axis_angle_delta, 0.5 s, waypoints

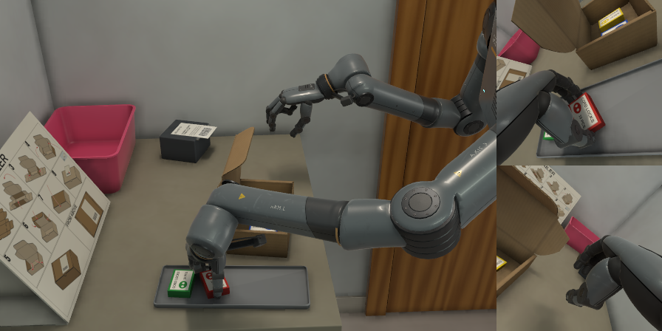R 569 -179 944, 35 4 -94, 93 12 35, 39, tips 16 19 124, 26 75 125, 6 74 125, -13 40 66. L 655 254 804, 0 0 -100, -48 88 0, 61, tips 17 -9 123, 27 -86 125, 6 -86 125, -13 -41 60. Base. Camera 393 1103 1577, 18 -85 -50, -98 -19 -3

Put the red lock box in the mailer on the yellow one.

right position: 0.0 0.0 0.0; gripper: 3.9; thumb: 0.0 0.0 0.0; index: 0.0 0.0 0.0; middle: 0.0 0.0 0.0; ring: 0.0 0.0 -0.1
left position: -1.5 -0.4 4.3; rotation: -0.10 -0.20 0.97 5.7; gripper: 4.6; thumb: 0.1 -1.1 0.0; index: 0.0 0.5 0.0; middle: 0.0 0.7 -0.1; ring: 0.0 -0.1 -0.3
base: 0.0 0.0 0.0
